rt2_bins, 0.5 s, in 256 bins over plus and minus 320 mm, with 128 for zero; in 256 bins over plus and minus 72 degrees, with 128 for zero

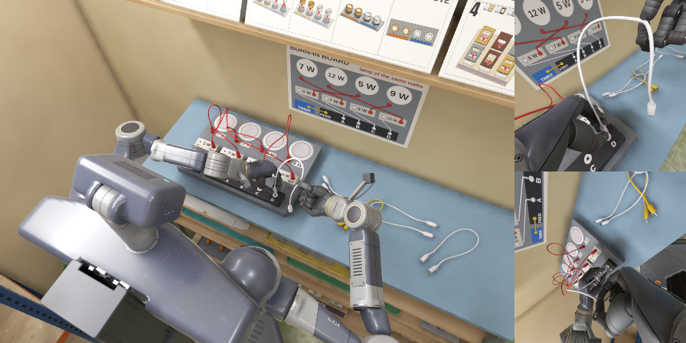R 409 -162 246, 13 99 6, 27 3 -96, 0, tips 17 39 107, 19 52 108, 7 45 62, -10 43 56, -22 42 51. L 440 -64 99, -4 -32 -95, -92 38 -9, 5, tips 15 -37 124, 24 -57 126, 6 -55 125, -10 -43 56, -22 -42 51. Base. Camera -112 -419 1202, 44 33 -83, 47 -88 -9

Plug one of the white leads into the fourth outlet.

0 128 128 128 130 134 125 255 128 128 128 128 128 128 128 128 128 128 128 128 128 128 128 128 128 128 128 128 128 255 128 128 128 128 128 128 128 128 128 128 128 128 128 128 128 128 128 128
